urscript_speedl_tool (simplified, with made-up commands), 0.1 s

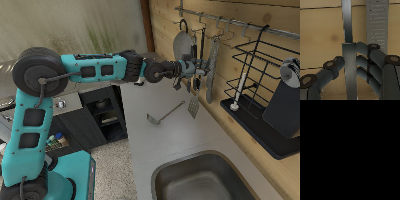R 179 287 509, 91 26 31, -32 -1 95, 13, tips 0 -14 122, 19 14 123, 0 13 123, -19 13 123. Camera 613, -9 63 77, 99 15 0

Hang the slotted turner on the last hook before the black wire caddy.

speedl(in_tool([-0.035, -0.006, -0.050, 0.00, 0.00, 0.00]), a=5)
rq_move(254)
set_thumb([0.000, 0.000, 0.000])
set_index([0.000, 0.000, 0.000])
set_middle([0.000, 0.000, 0.000])
set_ring([0.000, 0.000, 0.000])
